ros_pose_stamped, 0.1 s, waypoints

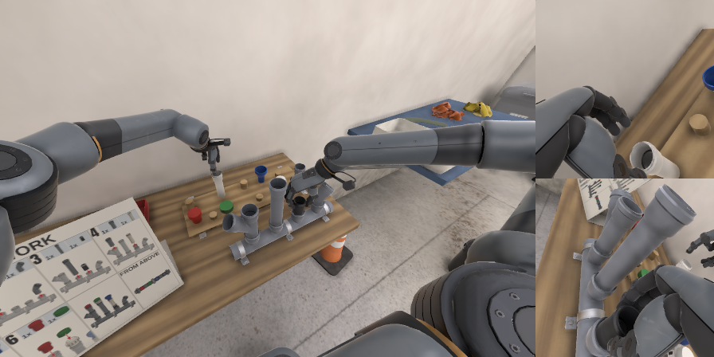R 478 -265 142, -1 0 -100, 37 93 0, 32, tips 16 22 123, 26 70 124, 6 71 124, -14 43 56. L 735 -22 182, 0 1 -100, -98 19 0, 56, tips 17 -11 124, 27 -83 125, 6 -83 125, -13 -40 66. Base. Head -19 41. Camera 130 -28 614, 71 -25 -66, -33 -94 0
right_pose: {position: {x: 0.4784, y: -0.2650, z: 0.1423}, orientation: {x: -0.189, y: -0.982, z: 0.000, w: 0.004}}
right_gripper: {position: 0.0316}
right_thumb: {thumb_x: 0.0164, thumb_y: 0.0225, thumb_z: 0.1233}
right_index: {index_x: 0.0257, index_y: 0.0703, index_z: 0.1243}
right_middle: {middle_x: 0.0056, middle_y: 0.0709, middle_z: 0.1241}
right_ring: {ring_x: -0.0136, ring_y: 0.0430, ring_z: 0.0562}
left_pose: {position: {x: 0.7354, y: -0.0221, z: 0.1818}, orientation: {x: -0.637, y: 0.771, z: 0.002, w: 0.002}}
left_gripper: {position: 0.0559}
left_thumb: {thumb_x: 0.0170, thumb_y: -0.0106, thumb_z: 0.1235}
left_index: {index_x: 0.0268, index_y: -0.0828, index_z: 0.1247}
left_middle: {middle_x: 0.0056, middle_y: -0.0832, middle_z: 0.1250}
left_ring: {ring_x: -0.0131, ring_y: -0.0402, ring_z: 0.0664}
base: {forward: 0.0000, left: 0.0000, turn_left: 0.000}
head: {pan: -0.338, tilt: 0.723}

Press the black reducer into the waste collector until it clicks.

right_pose: {position: {x: 0.4787, y: -0.2652, z: 0.1212}, orientation: {x: -0.189, y: -0.982, z: 0.002, w: 0.001}}
right_gripper: {position: 0.0175}
right_thumb: {thumb_x: 0.0232, thumb_y: 0.0656, thumb_z: 0.1042}
right_index: {index_x: 0.0238, index_y: 0.0464, index_z: 0.1164}
right_middle: {middle_x: 0.0056, middle_y: 0.0486, middle_z: 0.1150}
right_ring: {ring_x: -0.0135, ring_y: 0.0430, ring_z: 0.0562}
left_pose: {position: {x: 0.7360, y: -0.0222, z: 0.1823}, orientation: {x: -0.637, y: 0.771, z: 0.002, w: 0.002}}
left_gripper: {position: 0.0558}
left_thumb: {thumb_x: 0.0172, thumb_y: -0.0105, thumb_z: 0.1235}
left_index: {index_x: 0.0272, index_y: -0.0830, index_z: 0.1247}
left_middle: {middle_x: 0.0056, middle_y: -0.0826, middle_z: 0.1241}
left_ring: {ring_x: -0.0131, ring_y: -0.0404, ring_z: 0.0666}
base: {forward: -0.0002, left: 0.0000, turn_left: 0.000}
head: {pan: -0.329, tilt: 0.726}
